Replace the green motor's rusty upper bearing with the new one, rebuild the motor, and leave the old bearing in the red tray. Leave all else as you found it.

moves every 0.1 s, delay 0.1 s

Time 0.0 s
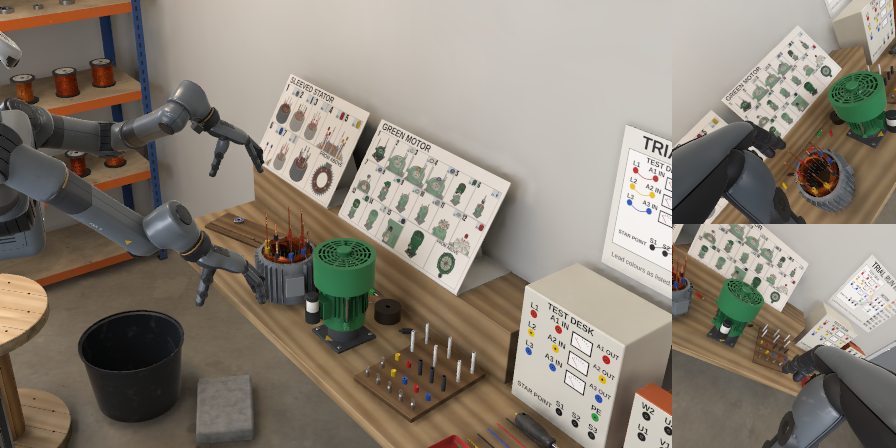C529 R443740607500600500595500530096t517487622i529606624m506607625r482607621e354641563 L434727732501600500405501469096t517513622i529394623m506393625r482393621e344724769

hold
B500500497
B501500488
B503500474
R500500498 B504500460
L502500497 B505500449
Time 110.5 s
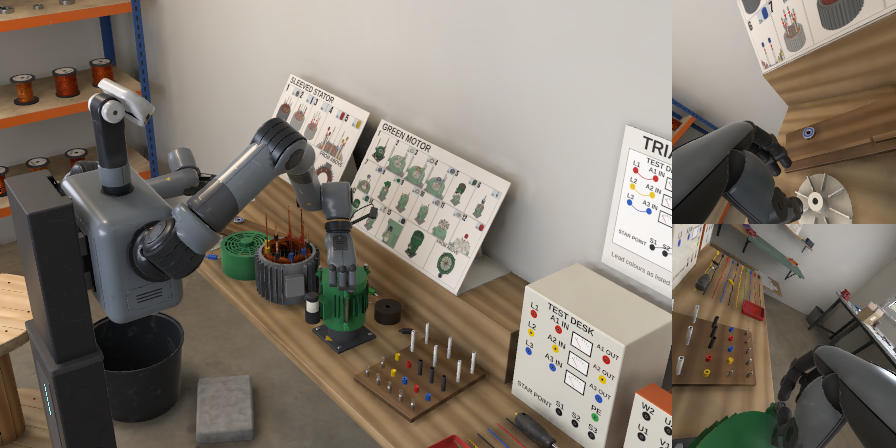C529 R504778672500600500506500400000t517533607i525554609m506544574r487540566e468672640 L399795807500600500479500402037t517480623i526427625m506427625r487460567e316763739

R502500499500461500500m500500497r500500497
R502500498500452500500m500500497r500501498e486478491
R502501498500450500500t501504499r500501498
R503501498500450501500t501505498i500496498m500500498r500501498e506487468
R503501499500450501500i500495498m500500498e527501445
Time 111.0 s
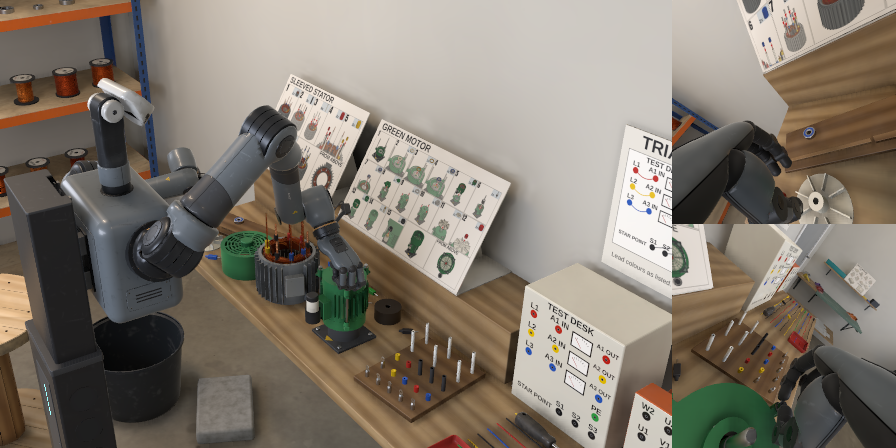C529 R504778672501600500566499425000t517534607i525554609m506544570r487541562e463663636 L399795807500600500479500402037t517480623i526427625m506427625r487460567e316763739

R502502500501451501500t501506498m500500497r500500498e536515431
R501502501501450501500t501507497i499494497r500501498e536527423
R501502501501450501500e530537420
R501502502501450501500t502508497i500493496m500501498r500501498e520544421
R501502502501450501500e509546428
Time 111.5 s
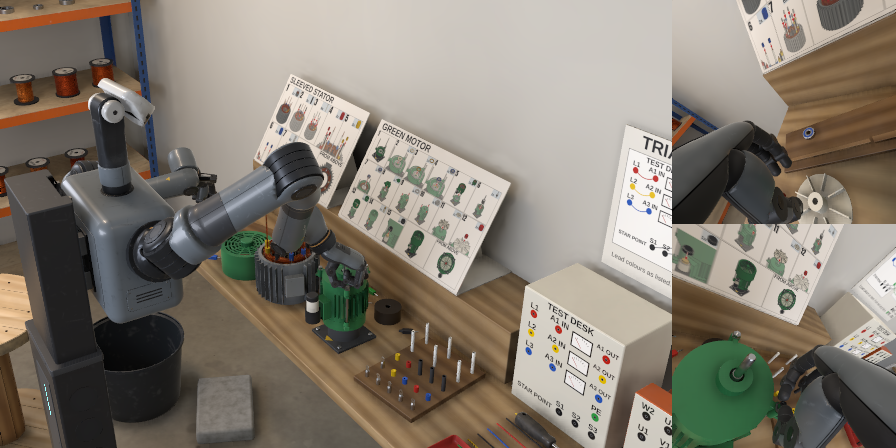C529 R505778673500600499599501517000t516534607i525554609m506544567r487542559e480677593 L399795807500600500479500402037t517480623i526427625m506427625r487460567e316763739

R501502502501450500500e501541440 L499500500
R501502502501451500500m500500498r500500498e496533454
R501502501501453501500
R501502501501461501500
R501501502501472500500e498491503
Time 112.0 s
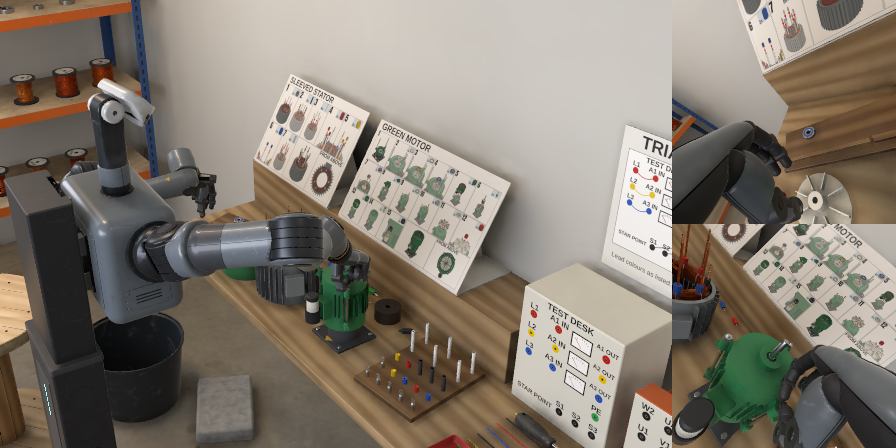C529 R505778674500600499549501587000t516534607i525554609m506545564r486543557e478688574 L399795807500600500479500402037t517480623i526427625m506427625r487460567e316763739

R501501501500477500500
R502501501500479500500e500487513
R502501501500479500500e503498509
R501502502500477500500e507513501
R500502502500476501500e509523497
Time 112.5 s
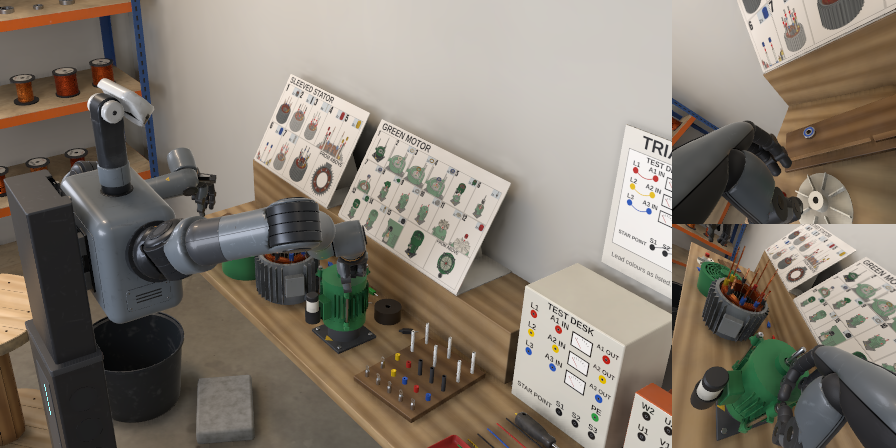C529 R505778674501600500508500600000t517533607i525554609m506545564r486542556e479686578 L399795807500600500479500402037t517480623i526427625m506427625r487460567e315762739

R500502501500476501500
R500502502500473501500
R499501501499463501500
R499501501500454501500
R499501501500451502500e516519532
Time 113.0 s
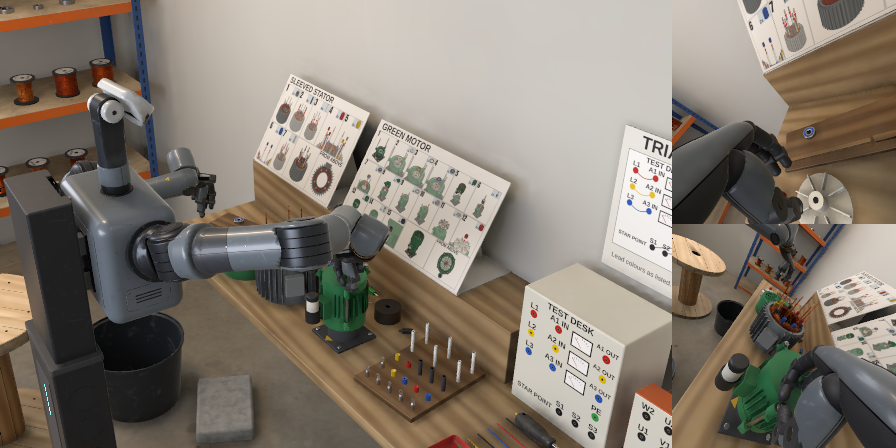C529 R504778674502600499453501588000t517533607i525554609m506545564r486542556e485697582 L399795807500600500479500402037t517480623i526427625m506427625r487460567e315763739

R498501501500450502500 L501500500
R498501501500449501500e512515541
R498501501500450501500
R498501500500450501500e506510541
R498501500500450501500
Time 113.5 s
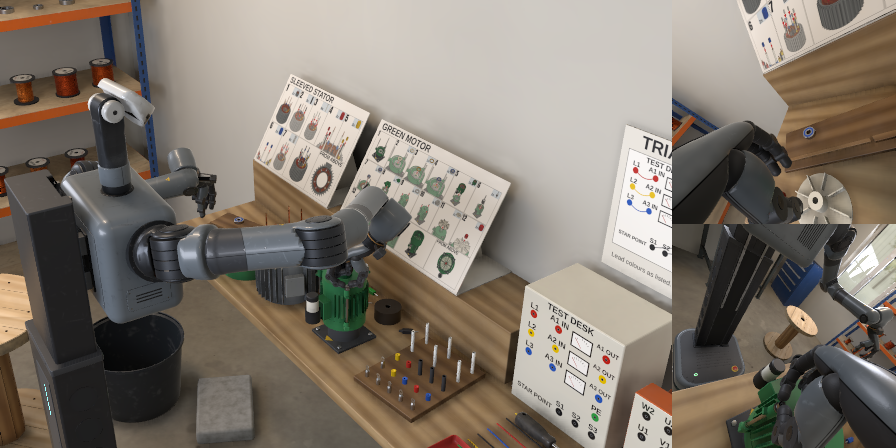C529 R504778674501600501401500516000t517534607i525554609m506545564r486542556e491704602 L399795807500600500479500402037t517480623i526427625m506427625r487460567e316763739

R499501500499450500500e500502537
R499501500499456500500
R499501501499474500500e498497518
hold
L500500500
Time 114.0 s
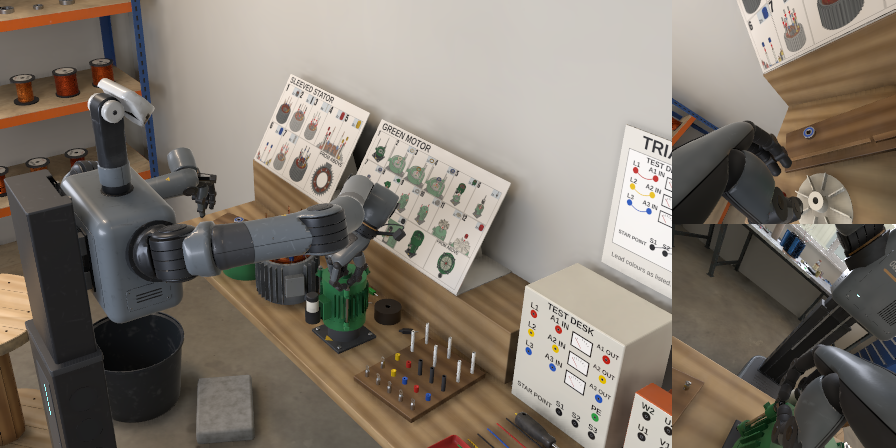C529 R503778673500600500414501450000t518534607i525554609m506545564r486542556e490704613 L399795807500600500479500402037t517480623i526427625m506427625r487460567e316763739

R500501500
R500500500
R500499500
R500498500t501506497i500494497 L501500500
R500496500t501504498i500496498
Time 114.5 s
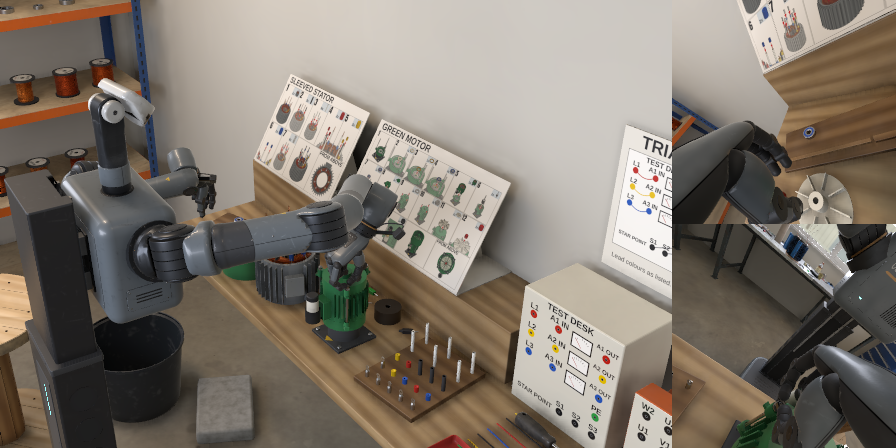C529 R503778673500600500414500450000t517534608i525554609m506545564r486542556e490704613 L399795807500600500479500402037t517480623i526427625m506427625r487460567e316763739

R500495500t501503499i500497499m500500501r500500501
R499494500m500500502r500500502
R499494500t500503499m500500503
R500493500r500499502
R500493499
